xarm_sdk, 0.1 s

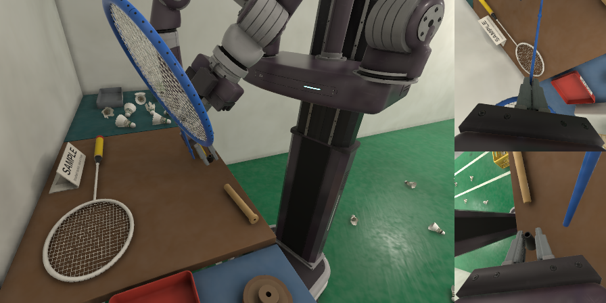R 283 -171 74, -22 43 -88, 90 -26 -35, 24. L 462 -18 305, 43 -43 -80, -15 84 -53, 6. Base. Camera 691 355 490, -58 -64 -50, -74 67 2
right.set_servo_cartesian([283.5, -171.1, 73.5, -158.0, -19.1, 66.6])
right.set_gripper_position(214)
left.set_servo_cartesian([462.5, -18.4, 305.2, -146.4, 16.9, -158.8])
left.set_gripper_position(52)
base.move(0.0, 0.0, 0.0)

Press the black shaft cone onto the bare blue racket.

right.set_servo_cartesian([305.5, -181.4, 70.6, -157.1, -18.7, 65.8])
right.set_gripper_position(2)
left.set_servo_cartesian([462.6, -18.3, 305.3, -146.4, 17.0, -158.8])
left.set_gripper_position(4)
base.move(0.1, 0.0, 0.0)
